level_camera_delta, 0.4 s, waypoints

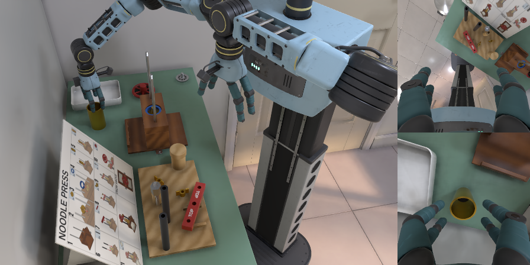R -387 958 1122, 0 100 0, 49 0 -87, 66, tips 18 -41 131, 19 41 131, -19 41 131, -19 -41 131. L 70 611 723, 0 100 0, -70 0 71, 112, tips 19 66 131, 19 -66 131, -19 -66 131, -19 66 131. Base. Camera 1083, 1 71 71, 100 -1 0

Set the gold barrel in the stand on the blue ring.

R497526500500500500501t500500500i500501500m500500500r500499500 L500500500500500500500 B500500500
